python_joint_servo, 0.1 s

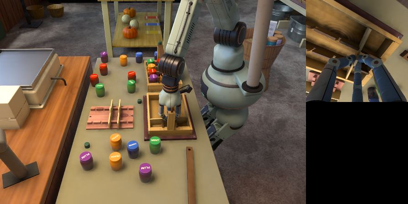R joints -48 28 112 -10 36 -30, 282 336 48, -2 -2 -100, 6 100 -2, 0, tips 0 -11 146, 7 3 146, -4 5 145. Torso joints 268. Base. Camera 388 1062 715, -4 -78 -63, -100 4 1
arm.servo_j([-0.837, 0.490, 1.958, -0.179, 0.632, -0.528])
arm.gripper.move(0.000)
arm.move_thumb(0.000, -0.011, 0.146)
arm.move_index(0.007, 0.003, 0.146)
arm.move_middle(-0.004, 0.005, 0.145)
torso.move(0.268)
base.move(0.000, 0.000, 0.000)

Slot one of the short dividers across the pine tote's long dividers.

arm.servo_j([-0.838, 0.475, 1.958, -0.176, 0.647, -0.532])
arm.gripper.move(0.023)
arm.move_thumb(-0.002, 0.013, 0.131)
arm.move_index(-0.014, -0.017, 0.126)
arm.move_middle(0.019, -0.011, 0.124)
